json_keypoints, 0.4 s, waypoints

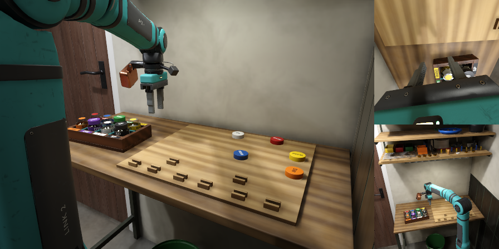R 620 185 123, 0 1 -100, -100 -10 0, 55. Camera -65 -295 331, 84 44 -31, 46 -89 -2
{"arm": {"points": [620.0, 184.3, 242.7, 656.9, 188.7, 122.7, 582.4, 181.5, 122.8]}}

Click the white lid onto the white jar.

{"arm": {"points": [687.4, 39.5, 241.8, 724.9, 43.0, 121.9, 650.4, 35.8, 121.7]}}
